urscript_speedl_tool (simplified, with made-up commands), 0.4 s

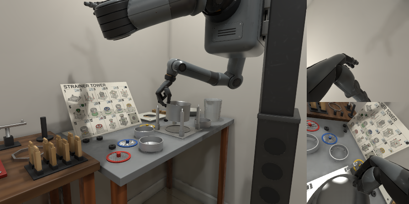R 72 164 974, 29 95 -7, -93 30 20, 0, tips 17 36 122, 24 51 123, 6 51 124, -14 43 57. L -296 -319 908, -100 -4 2, -2 7 -100, 96, tips 17 13 122, 29 -106 123, 6 -107 125, -18 -107 121. Base. Camera 312, 0 15 99, 100 0 0

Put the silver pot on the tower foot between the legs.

right: speedl(in_tool([-0.003, 0.029, 0.112, -0.05, 0.00, -0.01]), a=5)
right: rq_move(255)
right: set_thumb([0.000, 0.000, 0.000])
right: set_index([0.000, 0.000, 0.000])
right: set_middle([0.000, 0.000, 0.000])
right: set_ring([0.000, 0.000, 0.000])
left: speedl(in_tool([0.000, 0.000, 0.000, 0.00, 0.00, 0.00]), a=5)
left: rq_move(0)
left: set_thumb([0.000, 0.000, 0.000])
left: set_index([0.000, 0.000, 0.000])
left: set_middle([0.000, 0.000, 0.000])
left: set_ring([0.000, 0.000, 0.000])
set_base([0.000, 0.000, 0.000])
